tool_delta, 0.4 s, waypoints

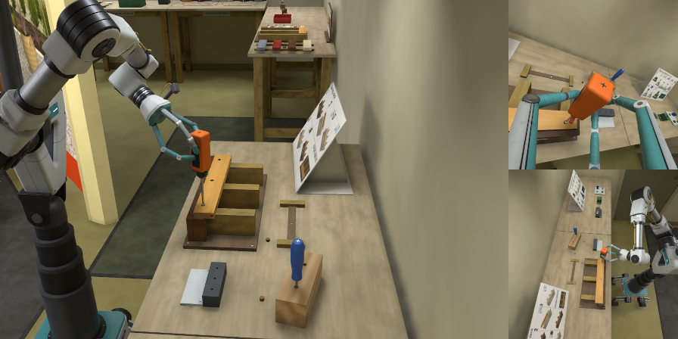R -160 543 1176, 69 55 -47, -51 -8 -86, 34, tips 0 -35 198, 9 14 196, -13 12 197. Base. Camera 815, -1 45 89, 100 2 0

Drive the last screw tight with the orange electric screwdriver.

R497500502500500500485t501543486i493468491m514477491 B500500500
